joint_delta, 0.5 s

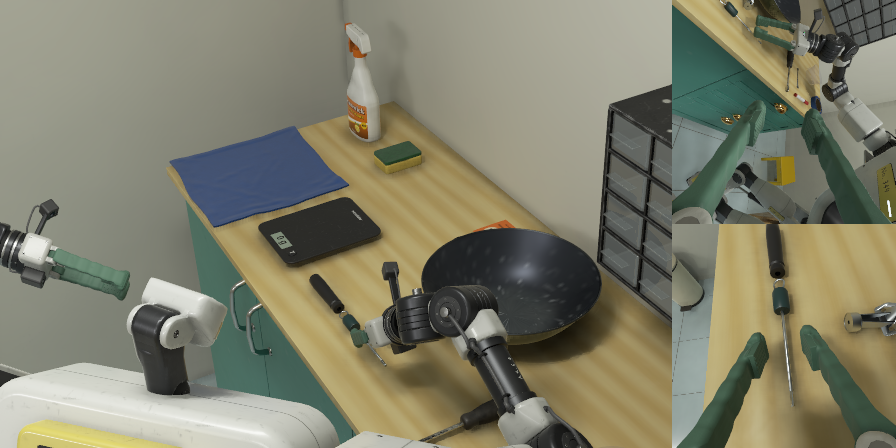R joints 89 24 -45 93 -63 -33 -102, 732 -46 48, 53 54 -65, 71 -70 0, 36. L joints 72 69 -11 107 -70 41 115, 534 318 236, 19 -91 -37, -48 -41 78, 40. Torso joints 371. Camera -717 -575 1310, 77 31 -55, 33 -94 -7

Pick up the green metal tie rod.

R486486484464549500451500
